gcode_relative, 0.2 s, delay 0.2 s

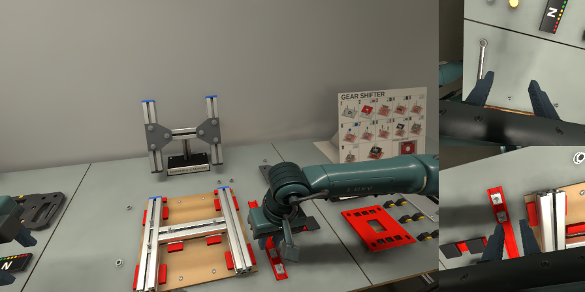R 323 -179 920, 0 0 -100, -1 100 0, 26. L 349 335 993, 0 0 -100, 100 0 0, 58. Base. Camera 115 -17 1382, 79 -15 -59, -18 -98 0

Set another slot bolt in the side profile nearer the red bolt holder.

T1 G91 G1 X-0.2 Y-0.6 Z0.0
